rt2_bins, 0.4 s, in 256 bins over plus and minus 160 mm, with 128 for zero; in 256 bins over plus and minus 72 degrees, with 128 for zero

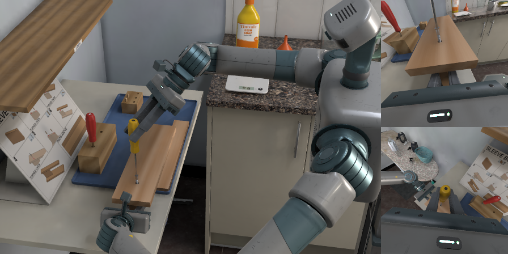R 614 101 283, 58 43 -70, 60 -80 0, 27. L 610 103 31, 4 -91 -41, -100 -4 0, 18. Base. Camera 201 1258 1136, 17 -81 -56, -98 -21 0

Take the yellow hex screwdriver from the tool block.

0 129 127 128 128 128 101 255 128 128 128 128 128 128 255 128 128 128
